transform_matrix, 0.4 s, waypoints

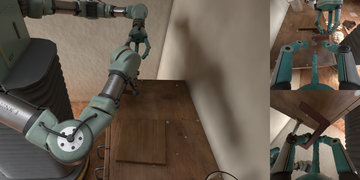R 497 8 122, 0 57 -82, -100 0 0, 10, tips 0 -20 148, 5 8 142, -6 8 143. L 562 114 168, -6 -85 -53, -87 -21 44, 45, tips 0 30 147, 26 -15 147, -26 -15 146. Camera 469 -588 647, 10 71 -70, 99 -6 8
right matrix: 0.004 -1.000 0.001 0.497 -0.823 -0.003 0.568 0.008 -0.568 -0.003 -0.823 0.122; gripper: 0.010; thumb: 0.000 -0.020 0.148; index: 0.005 0.008 0.142; middle: -0.006 0.008 0.143
left matrix: 0.485 -0.872 -0.065 0.562 -0.489 -0.210 -0.847 0.114 0.725 0.443 -0.528 0.168; gripper: 0.045; thumb: 0.000 0.030 0.147; index: 0.026 -0.015 0.147; middle: -0.026 -0.015 0.146

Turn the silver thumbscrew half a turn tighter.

right matrix: 0.021 -0.999 0.028 0.508 -0.880 -0.005 0.475 -0.067 -0.475 -0.035 -0.879 0.115; gripper: 0.000; thumb: 0.000 0.002 0.136; index: -0.006 -0.004 0.133; middle: 0.006 -0.003 0.133
left matrix: 0.485 -0.872 -0.066 0.566 -0.489 -0.208 -0.847 0.182 0.725 0.443 -0.527 0.212; index: 0.026 -0.015 0.146; middle: -0.025 -0.015 0.146
